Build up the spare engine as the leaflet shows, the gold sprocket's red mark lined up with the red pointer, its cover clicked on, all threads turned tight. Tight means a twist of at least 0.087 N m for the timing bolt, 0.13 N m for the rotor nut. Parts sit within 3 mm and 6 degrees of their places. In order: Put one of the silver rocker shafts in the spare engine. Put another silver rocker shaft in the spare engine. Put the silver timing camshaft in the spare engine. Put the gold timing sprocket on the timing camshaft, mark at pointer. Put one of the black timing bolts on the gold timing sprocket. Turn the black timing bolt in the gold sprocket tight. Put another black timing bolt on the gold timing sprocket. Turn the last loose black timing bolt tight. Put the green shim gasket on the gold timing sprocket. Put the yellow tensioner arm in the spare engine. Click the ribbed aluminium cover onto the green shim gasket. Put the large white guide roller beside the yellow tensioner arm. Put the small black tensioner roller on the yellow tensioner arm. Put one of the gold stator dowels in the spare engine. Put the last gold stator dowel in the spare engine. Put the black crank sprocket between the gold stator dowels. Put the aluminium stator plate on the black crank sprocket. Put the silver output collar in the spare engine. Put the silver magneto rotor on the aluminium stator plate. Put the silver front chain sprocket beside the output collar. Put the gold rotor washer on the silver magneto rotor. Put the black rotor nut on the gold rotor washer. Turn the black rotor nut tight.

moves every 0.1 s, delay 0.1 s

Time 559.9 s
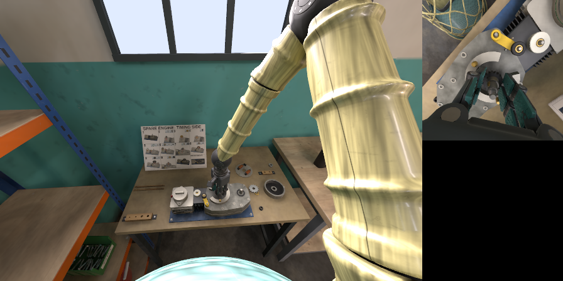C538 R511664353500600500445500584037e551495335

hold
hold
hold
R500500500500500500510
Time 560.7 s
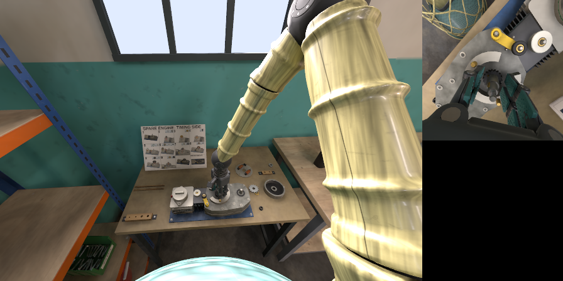C538 R511665353500600500445500584045e550495335

hold
R499485500
R499470500
R501456499e540478478
R503451501e547480476
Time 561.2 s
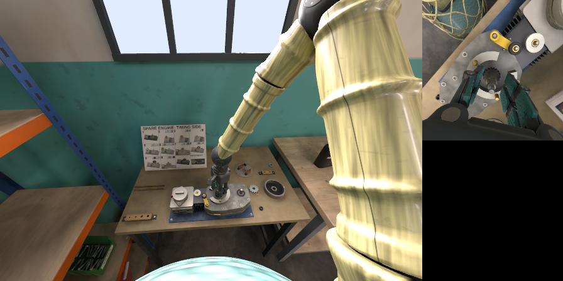C538 R510656353500600500445500584045e560489329

R513464516500499500500e549492485
R525483531499498499540e547507498
R532496541499498499540e545516506
R535500544500497500540
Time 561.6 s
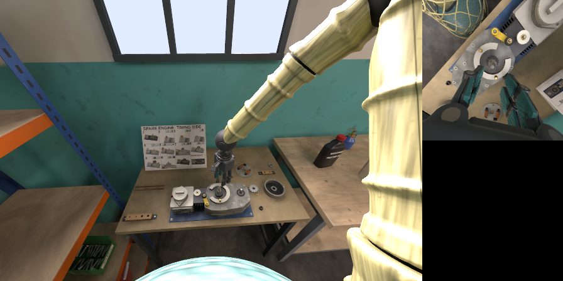C538 R518643362500600500443500582050e581489326

R536500543500497500537
R536499543500498500500e535520505
R535502544501498499500e532521506
R535506544501497499500
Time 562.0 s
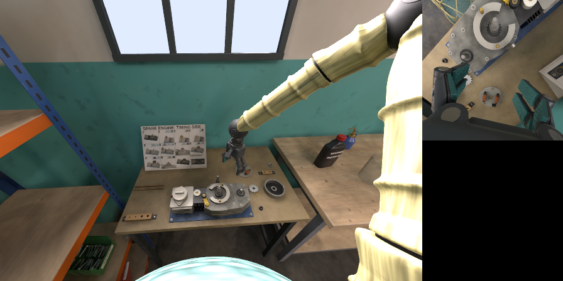C538 R533643381499600499440500580096e597498329

R535512542501497499500
R533518540501497500500
R528528536501497500500e513532517
R524537532501498499500e507534521
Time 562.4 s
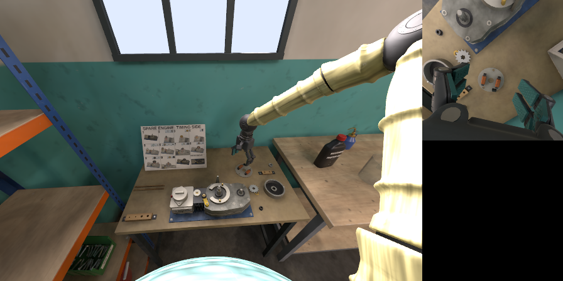C538 R548649399499600499437500577096e605511335

R518546523501498499500e500535523
R512550515501497500500e496533522
R505544508e493528519
R501533503501498500500e493520514
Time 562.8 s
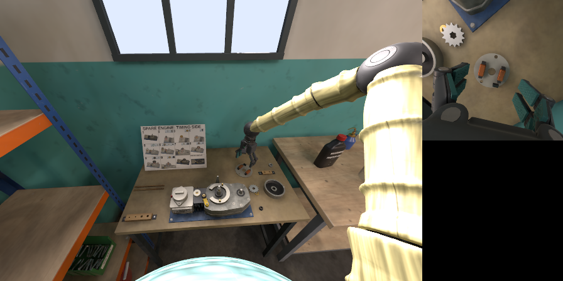C538 R555669408500600499434501575096e605525344

R499518500e495510507
Re497502502
hold
hold
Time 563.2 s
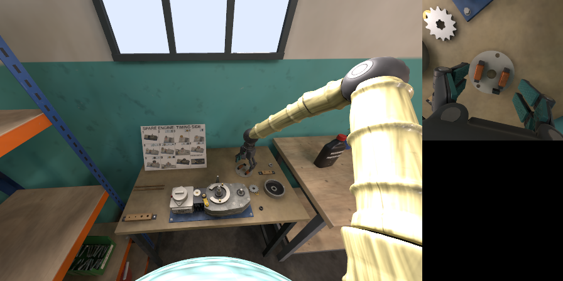C538 R555676409500600500433500574096e604528346

R501512499
R502523499e496513508
R501525499e496515509
R500518500501500499500e496511507
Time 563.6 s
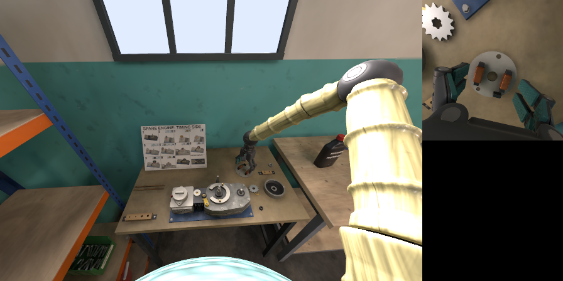C538 R556682408500600499433500574096e603532348

R500510499e497506504
Re499502501
hold
R500499500500500500460
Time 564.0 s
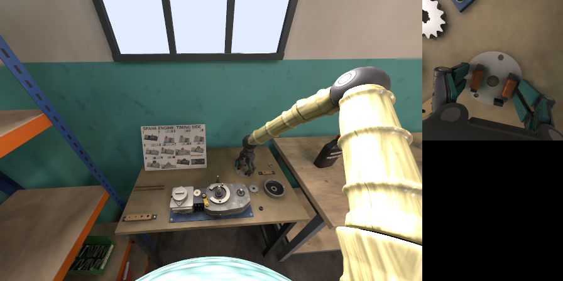C538 R556686408501600500433500574096e602534349

R500500500500500500460
R499500500500500500460
R499500500500500500460
R500500500500500500490
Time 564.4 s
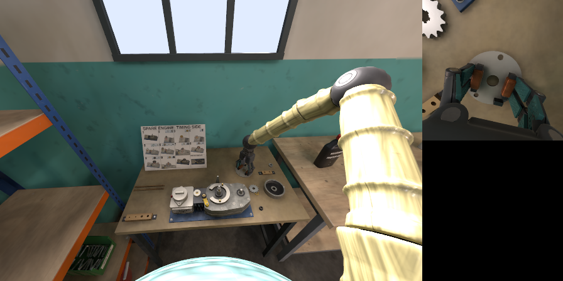C538 R556686408501600500433500574080e602534349

R500500500500500500490
R500500500500500500490
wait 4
R499485499500497500500
R498469499500494500500
R496453497500490500500e514475482
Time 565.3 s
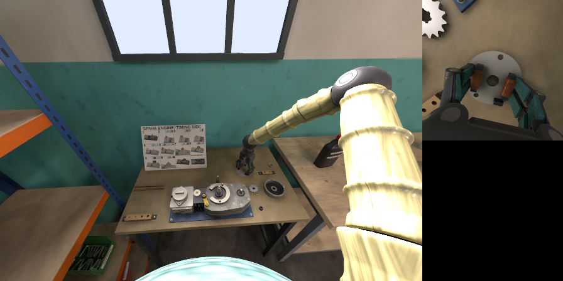C538 R556682408500600500430500572080e603530346

R494445491500487500500e517472478
R490444487500485500500e514469476
R484448482499485500500e509470477
R478454474499485500500e505473479
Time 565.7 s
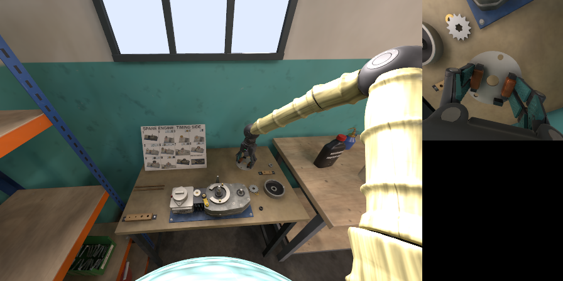C538 R552660404500600501418500557080e609517337

R472461468500485500500e501474481
R468471462500485500500e496477486
R465480459500485500500e491481491
R464489458499485500500e487484495
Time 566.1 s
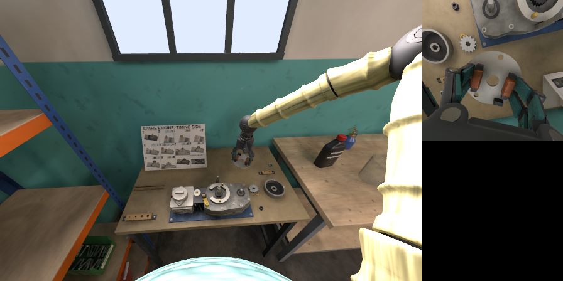C538 R541646390500600501407500537080e608507330

R463496456499485500500e483488499
R462498455500484500500e480489501
R463500455500485500500e477490502
R463502455499485500500e474491504
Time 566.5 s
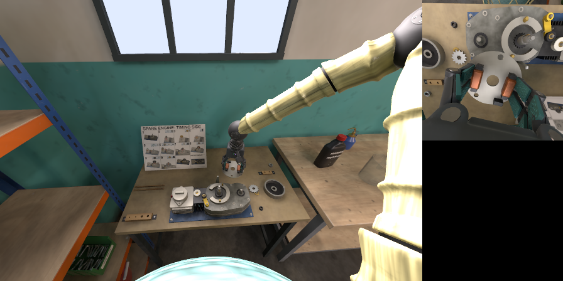C538 R525644371501600501401500515080e598501330

R465504458499485500500e471493506
R472508467499488500500e474497508
R481512478500492500500e480502509
R491508489500496501500e490504506
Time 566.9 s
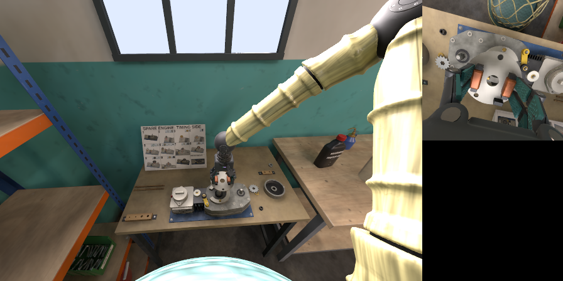C538 R512647355501600501400501495080e587499334

R498502496e498501501
hold
hold
R498500500
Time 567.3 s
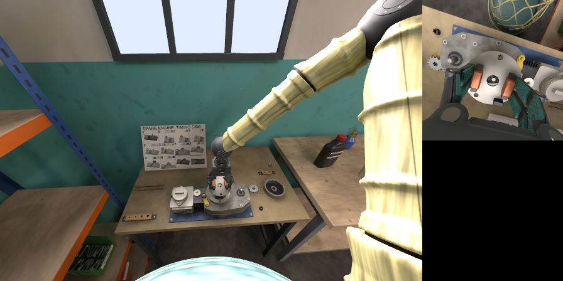C538 R511649353500600501400500493080e586499334

R498503501
R499509501
R499515500
R499516499
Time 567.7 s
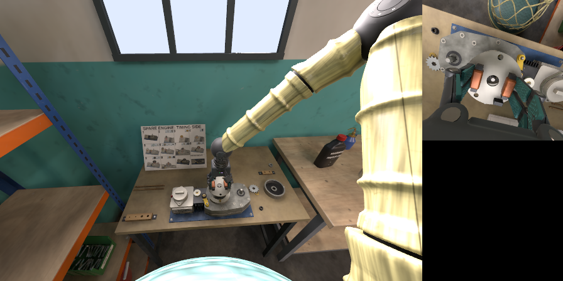C538 R510652354500600501400500493080e583501336

R500514499e494509508
R500507500e499506505
Re500501501
R500499499
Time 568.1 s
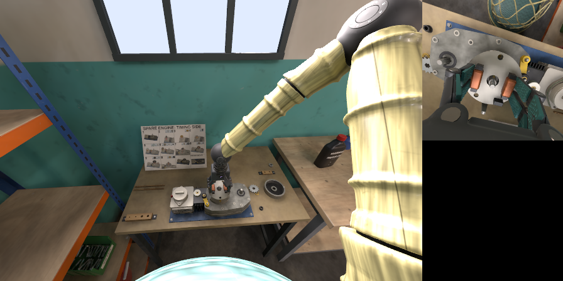C538 R510657354500600501400500493080e581503338

hold
hold
R500499500
R500500500
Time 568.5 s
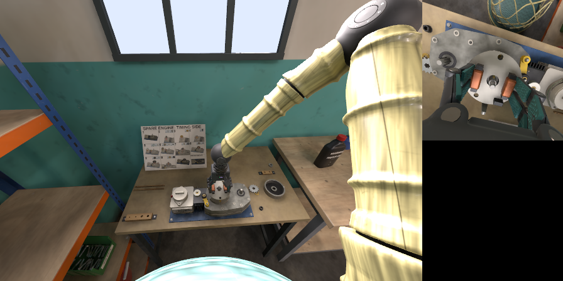C538 R510657354500600501400500493080e581503339

R500502500
R499504499
R499505499
R500504500
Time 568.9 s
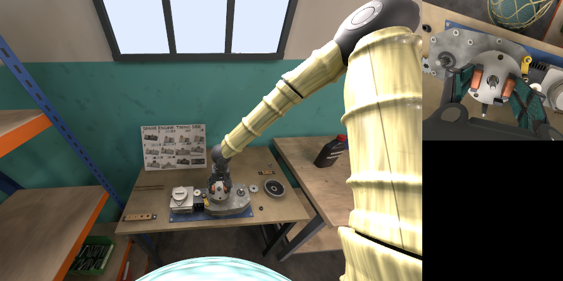C538 R510659353500600501400500493080e579504340

R500504500
R500504500
R499505500
R499505499
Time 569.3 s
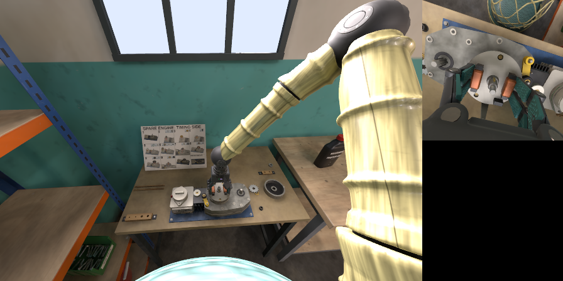C538 R510661354500600501400500493080e578505341

R500504499
R500504500
R500505500
R500504500
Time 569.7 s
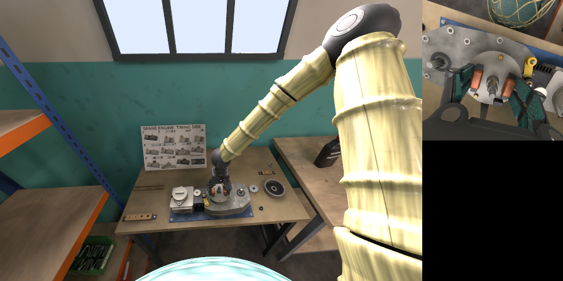C538 R510664354500600501400500493080e576506342

hold
R500499500
hold
hold
R499499499
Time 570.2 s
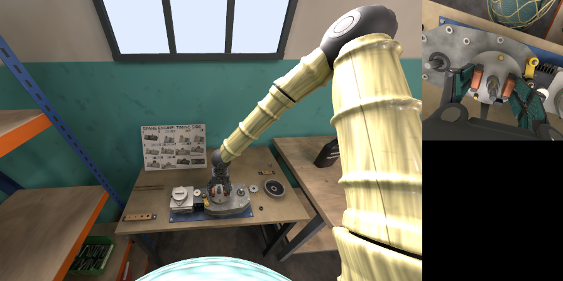C538 R510664354500600501400500493080e576506342

hold
hold
R500500500499500500510
R500500500500500500507
